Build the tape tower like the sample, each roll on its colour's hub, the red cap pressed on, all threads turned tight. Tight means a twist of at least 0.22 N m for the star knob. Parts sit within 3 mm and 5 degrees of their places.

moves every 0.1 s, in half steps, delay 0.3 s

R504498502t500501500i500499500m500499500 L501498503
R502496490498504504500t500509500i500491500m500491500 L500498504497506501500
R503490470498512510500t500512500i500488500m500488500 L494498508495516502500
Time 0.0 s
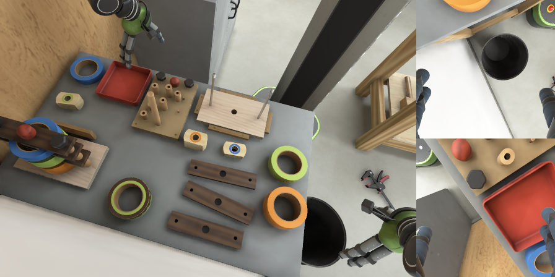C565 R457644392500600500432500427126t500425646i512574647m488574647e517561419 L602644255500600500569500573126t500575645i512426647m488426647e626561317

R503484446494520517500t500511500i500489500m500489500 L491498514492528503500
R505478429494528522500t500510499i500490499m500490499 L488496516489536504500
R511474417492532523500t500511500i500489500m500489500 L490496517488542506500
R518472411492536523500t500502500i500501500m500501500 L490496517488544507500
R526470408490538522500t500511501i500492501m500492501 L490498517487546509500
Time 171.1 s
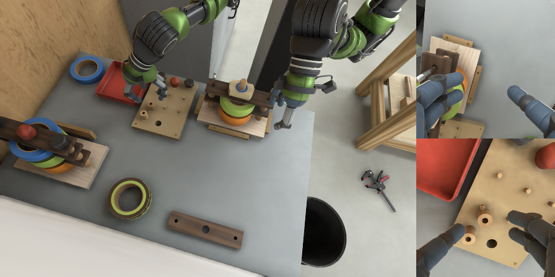C565 R463656354504600501595496529044t500470646i512531647m488532647e520613433 L556627321497600500497500400052t500535645i512466646m488466647e617616385

Rt500509497i500493498m500493498 L579536389491470505500
Rt500502499i500498499m500498499 L575536392492472503500
Rt500506499i500495499m500494499 L572534399493476501500
Rt500496502i500501501m500500501 L562530410493480501500
L554524424493486501500
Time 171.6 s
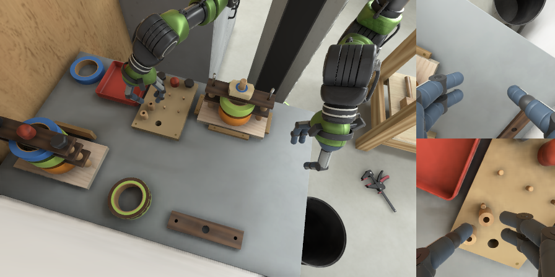C565 R463656354504600501596496529027t500479644i512523646m488524646e520613432 L572635298494600494520495402052t500535645i512466646m488466647e617615382

Rm500502501 L539516445
L523508469496496498500
Rt500499500i500501500 L510504489498498499500
hold
hold
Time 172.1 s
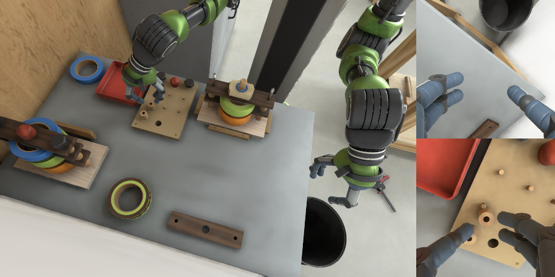C565 R463656354504600501596496529029t500476646i512523646m488523646e520613432 L584640281494599490532492405052t500535645i512466646m488466647e616615377

L501498503
hold
hold
hold
L498496504
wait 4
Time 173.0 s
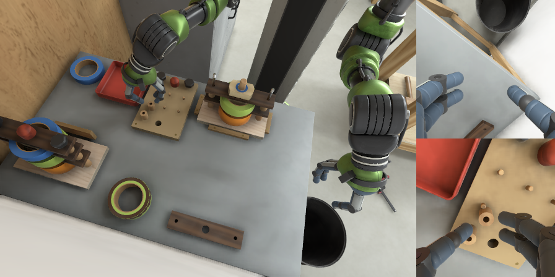C565 R463656354504600501596496529030t500476646i512523647m488523646e520613432 L584641280495599489532492406052t500535645i512466646m488466647e616615377

R499510502
R499520502
R499530502
R501534503
R502532501
R501528503
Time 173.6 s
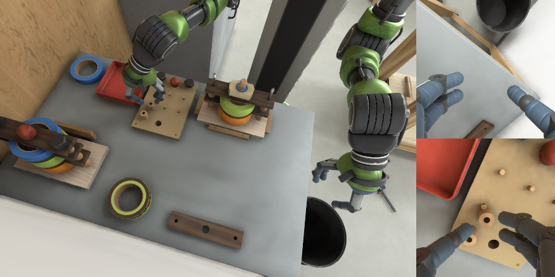C565 R463658354504600501596496529030t500476646i512523647m488523646e520613433 L584640280494599489532492406052t500535645i512466646m488466647e616615377

R502518501
hold
hold
hold
hold
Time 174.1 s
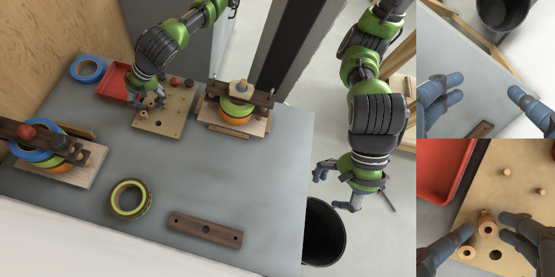C565 R463664354504600501596496529030t500476646i512523647m488523646e520613433 L584640280494599489532492406052t500535645i512466646m488466647e616615377

Rt500505500i500495500m500495500
R499500502
Rt500505500
Rt500505500i500495500m500495500
Rt500505500i500495500m500495500
Rt500505500i500495500m500495500
Rt500503500i500495500m500495500
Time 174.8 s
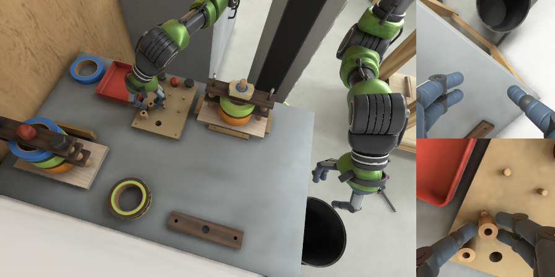C565 R463664354504600501596496529021t500481646i512519646m488518646e520613433 L584640280495599489532492406052t500535645i512466646m488466647e616615377

Rt500504498i500497499m500497499
Rt500512495i500492497m500491497
Rt500519491i500486494m500486494
Rt500521490i500484493m500484493
R501494503i500484493m500483493
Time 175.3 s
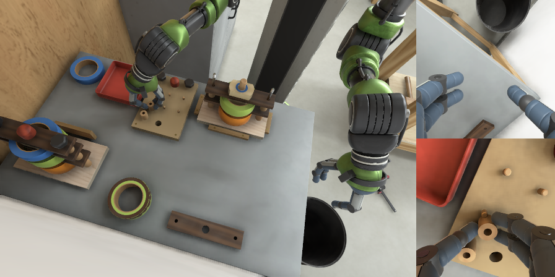C565 R463664354504600501596496529014t500484646i512515647m488515647e520613433 L584640280494599489532492406052t500535645i512466646m488466647e616615377

R501472503t500517492i500483493
R504442502
R514414502500498500500
R530398503500494500500
R554398508500486500500
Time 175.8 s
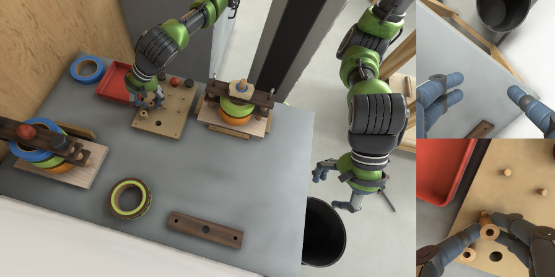C565 R463662354504600501596496529009t500488644i512514646m488514646e520613433 L584640280495599489532492406052t500535645i512466646m488466647e616615377

R574404508500478500500
R592414512501470498500
R600422512501466498500
R607428513501462498500
R609432512500462500500
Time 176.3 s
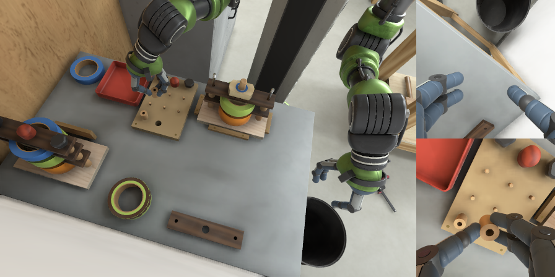C565 R472643354503600501593497537009t500488644i512514646m488514646e523614434 L584640280495599489532492406052t500535645i512466646m488466647e616615377

R611434513500462500500
R609436514501464498500
R602440513501468498500
R594450511501474498500
R580474509501480498500t500516493m500482492
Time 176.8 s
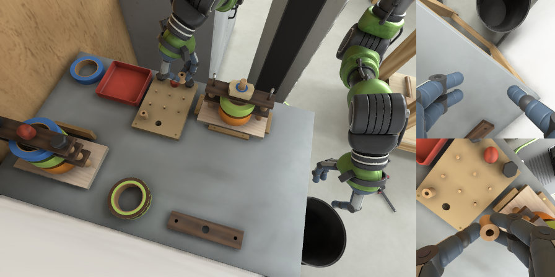C565 R494628357502600502580497560009t500488644i512514646m488514647e528615438 L584640280495599489532492406052t500535645i512466646m488466647e616615377

R563496508501486498500
R539506505
hold
R505502503
hold
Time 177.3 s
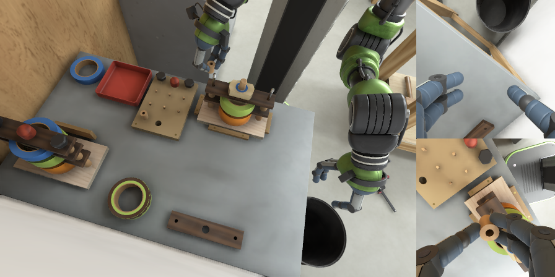C565 R511621358502600503569496572009t500487644i512513646m488514646e530615439 L584640280494599489532492406052t500535645i512466646m488466647e616615377

hold
hold
hold
hold
R500500504
hold
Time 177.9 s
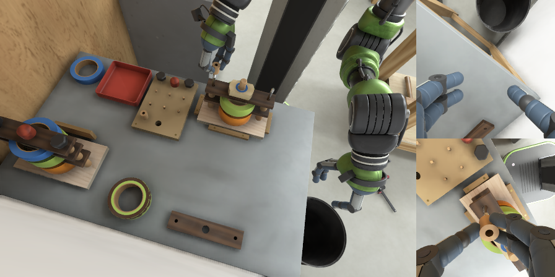C565 R513622358503600503568496573009t500487644i512513646m488514646e530615440 L584640280494599489532492406052t500535645i512466646m488466647e616615377

hold
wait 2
R499502502501500498500
R497506501502500496500
R497510501503500495500
R497512501503500495500
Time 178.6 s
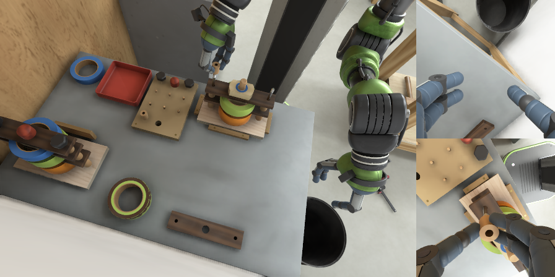C565 R513622359503600503568496573009t500487644i512513646m488514646e530615440 L584640280494599489532492406052t500535645i512466646m488466647e616615377

R499512502
R499512502
R501512503
R501514503
R501514503
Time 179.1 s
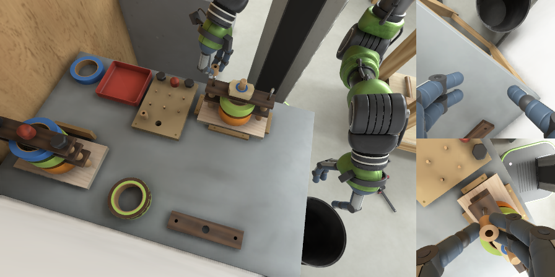C565 R512624359506600505568492573009t500487644i512513646m488514646e530615440 L584640280494599489532492406052t500535645i512466646m488466647e616615377

R501514503
R500512500
R500512500
R499510502
R501506503i500486493m500481491
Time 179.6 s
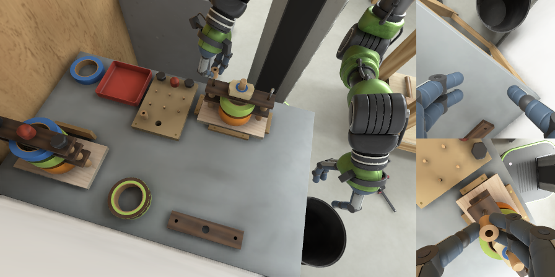C565 R512627359506600505568492573009t500487644i512512646m488514646e530615442 L584640280494599489532492406052t500535645i512466646m488466647e616615377

hold
hold
hold
R501518503
R501534503
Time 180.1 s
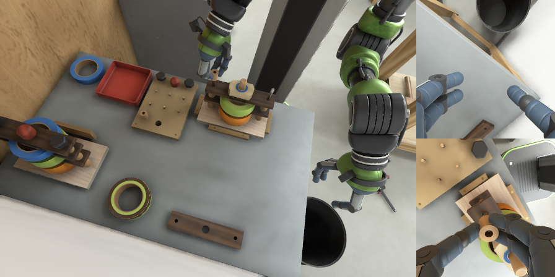C565 R512629358506600505568492573009t500487644i512512645m488514646e530615443 L584640280494599489532492406052t500535645i512466646m488466647e616615377

R501542503
R499538502
R499528502
R499520502
hold
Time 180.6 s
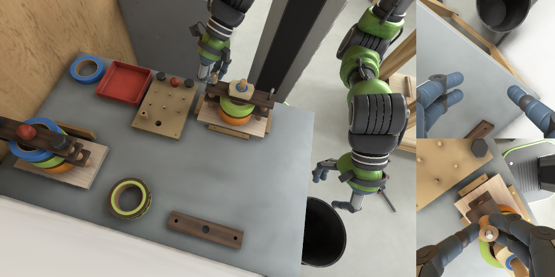C565 R512634359506600505568492573009t500487644i512512645m488514646e531616446 L584640280494599489532492406052t500535645i512466646m488466647e616615377

hold
hold
Rt500512495i500490496m500485494
R502498501t500504499i500496499m500495498
Rt500499500i500501500m500501500
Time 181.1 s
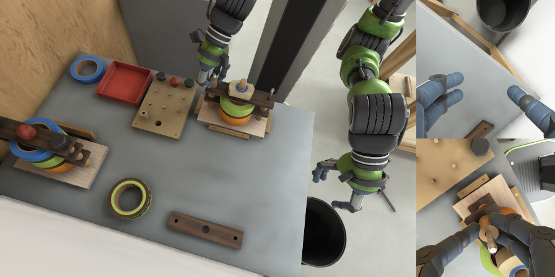C565 R512637359506600505568492573009t500487644i512512645m488514646e531616447 L584640280494599489532492406052t500535645i512466646m488466647e616615377

Rt500498500i500502500m500502500
R499498502t500497500i500503500m500503500
Rt500496500i500504500m500504500
Rt500494500i500506500m500505500
Ri500506500
hold
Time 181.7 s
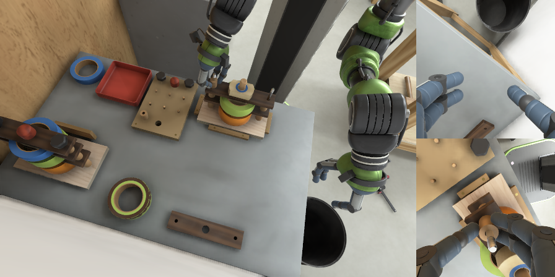C565 R512637358506600505568492573015t500484645i512515646m488517647e531616447 L584640280494599489532492406052t500535645i512466646m488466647e616615377

R501482503t500492501i500508501m500507500
R501452503t500484501i500515501m500515500
R483434508500502500500t500477501i500522501m500522500
R452438517500504500500t500473500i500527500m500527500
R416466529500510500500t500472500i500529500m500528500
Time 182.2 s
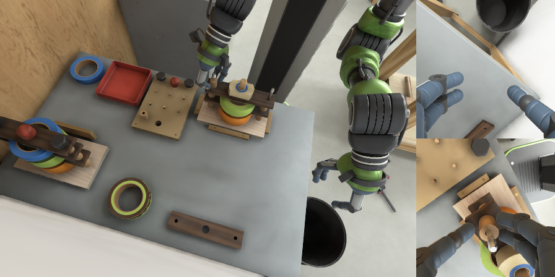C565 R512636358506600505568492573031t500476645i512524646m488524647e531616446 L584640280494599489532492406052t500535645i512466646m488466647e616615377

R390500536499514502500t500475500i500526500m500528500
R377526541499518502500t500479499i500522499
R371540543499520502500m500513499
R369544544499524502500
R369544544498526504500
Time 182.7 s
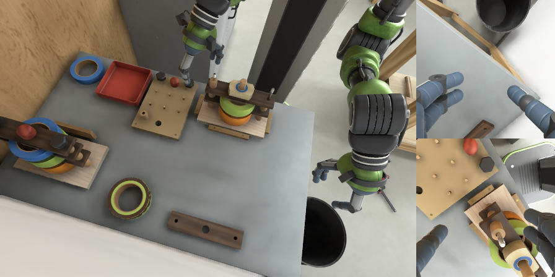C565 R498628363506600504572493569107t500437646i512561648m488562648e529615444 L584640280494599489532492406052t500535645i512466646m488466647e616615377

R369544542498528504500t500499500 L502500501
R369544542499528506500
R369546542499528506500
R369546542499530506500
R369546542498530504500
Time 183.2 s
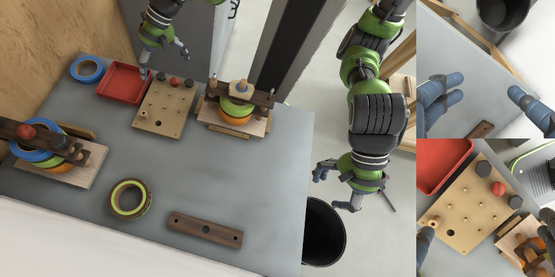C565 R471637371506600502583493555125t500428645i512571647m488571647e526615445 L584640280494599489532492406052t500535645i512466646m488466647e616615377

R369544542498530504500
R369544542500528504500
R369544542500528504500
R369544542500526504500
R370544540500526504500
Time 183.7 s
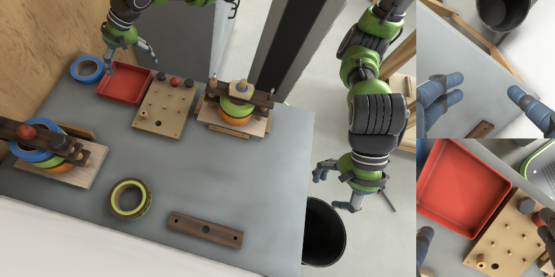C565 R444647380505600501593495536126t500428645i512571647m488571647e518614441 L584641280494599489532492406052t500535645i512466646m488466647e616615377

R373542540500522504500
R378540538500520504500
R393536534500516504500
R409530528500512504500
R435522520
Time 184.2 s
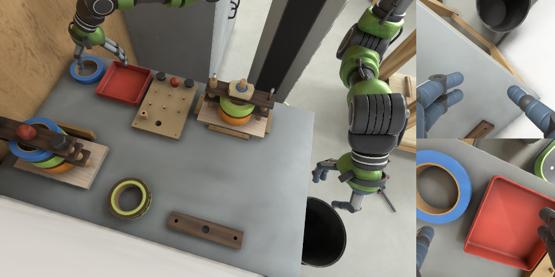C565 R417656388503600500598497519126t500428645i512571647m488571647e504610436 L584641280494599489532492406052t500535645i512466646m488466647e616615377

R464510512499504502500
R487502505499502502500
R499498502
hold
hold
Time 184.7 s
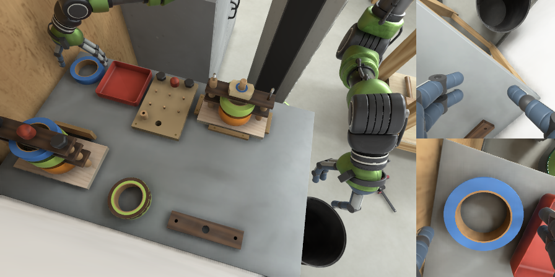C565 R401662393502600500599498512126t500428645i512571647m488571647e495607434 L584640280495599489532492406052t500535645i512466646m488466647e616615377

hold
hold
R503498499
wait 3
R504508502
R504518502
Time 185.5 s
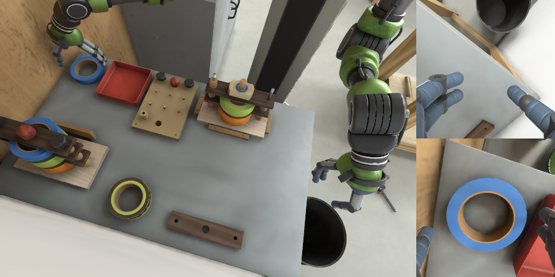C565 R401662393501600500599499512126t500428645i512571647m488571647e495607434 L584641280495599489532492406052t500535645i512466646m488466647e616615377

R504528502
R504532502
R504530502
R505532503
R505530503
Rm500492503
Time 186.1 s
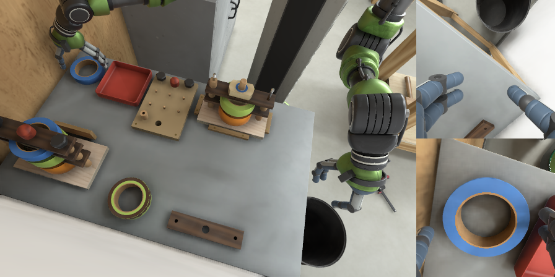C565 R401665393502600500599499512126t500428645i512571647m488574646e494606434 L584640280494599489532492406052t500535645i512466646m488466647e616615377

Rm500489505
Rm500486506
R509520504m500484507
Rm500482507
R509516504t500503501i500498500m500488505
